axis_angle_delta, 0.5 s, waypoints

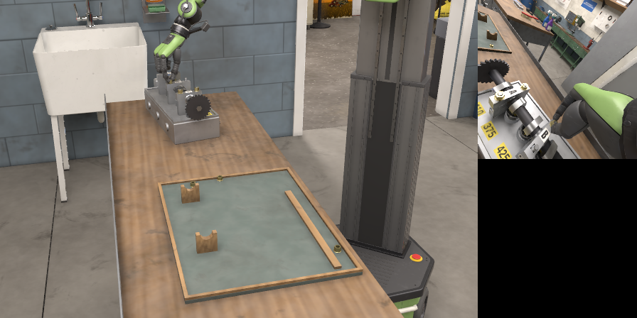R 421 -582 1019, 1 0 -100, 95 -31 1, 0, tips 13 36 125, 17 59 126, 7 44 70, -11 42 62. Base. Camera 1857 467 1562, -79 -44 -43, -48 88 -1

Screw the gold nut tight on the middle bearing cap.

position: -0.1 0.0 0.0; rotation: 0.23 0.81 -0.54 0.1; gripper: 0.8; thumb: -0.2 -0.5 0.0; index: 0.3 0.4 0.0; middle: 0.0 0.0 0.0; ring: 0.0 0.0 0.0
base: 0.0 0.0 0.0
